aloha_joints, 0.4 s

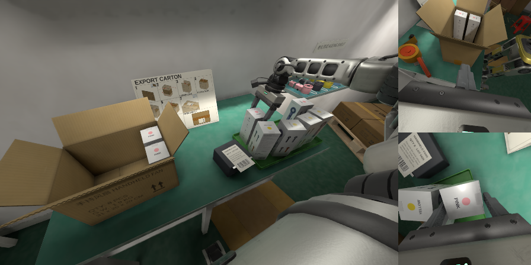R joints 108 73 -122 73 -68 76 -84, 441 -488 158, 4 20 -98, 98 -19 0, 84. L joints 68 77 -62 71 -42 96 -89, 424 396 275, 4 -82 -58, -100 -5 0, 0. Torso joints 425. Base. Head -26 44. Camera 114 -35 522, 65 -31 -69, -43 -90 0
[1.183, 1.340, -1.076, 1.235, -0.730, 1.682, -1.551, 0.00, 1.892, 1.271, -2.135, 1.283, -1.192, 1.325, -1.466, 0.76, 0.425, 0.000, 0.000, 0.000, -0.446, 0.768]

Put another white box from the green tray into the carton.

[1.183, 1.340, -1.076, 1.235, -0.730, 1.682, -1.551, 0.00, 1.892, 1.271, -2.135, 1.283, -1.191, 1.326, -1.466, 0.72, 0.425, 0.000, 0.000, 0.000, -0.446, 0.768]
